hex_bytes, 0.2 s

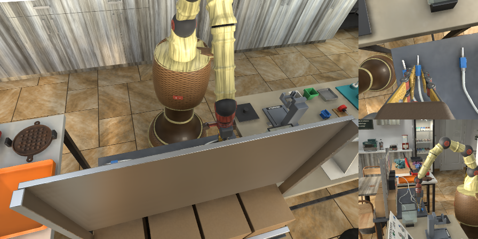R 247 853 538, 18 98 1, 11 -1 -99, 16. Base. Camera 876, 3 78 62, 100 -4 0

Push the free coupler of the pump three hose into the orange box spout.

81B81D7567F5801867FFF800800800
